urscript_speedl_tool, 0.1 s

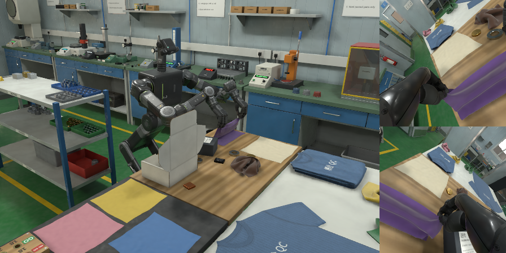R 203 716 1856, 0 100 0, 76 0 -65, 0, tips 16 49 120, 23 56 125, 3 55 125, -13 50 122, -28 51 109. L 345 717 2022, 0 100 1, -76 -1 65, 0, tips 12 -43 124, 21 -48 125, 1 -51 125, -13 -47 122, -28 -49 109. Base. Camera 1659, 0 36 93, 100 -1 0

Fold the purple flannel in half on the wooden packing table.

speedl(in_tool([0.001, -0.040, -0.030, 0.00, 0.00, 0.00]), a=5) # right
rq_move(255) # right
set_thumb([0.000, 0.000, 0.000]) # right
set_index([0.000, 0.000, 0.000]) # right
set_middle([0.000, 0.000, 0.000]) # right
set_ring([0.000, 0.000, 0.000]) # right
set_little([0.000, 0.000, 0.000]) # right
speedl(in_tool([-0.001, 0.041, -0.030, 0.00, 0.00, 0.00]), a=5) # left
rq_move(255) # left
set_thumb([0.000, 0.000, 0.000]) # left
set_index([0.000, 0.000, 0.000]) # left
set_middle([0.000, 0.000, 0.000]) # left
set_ring([0.000, 0.000, 0.000]) # left
set_little([0.000, 0.000, 0.000]) # left
set_base([0.000, 0.000, 0.00])
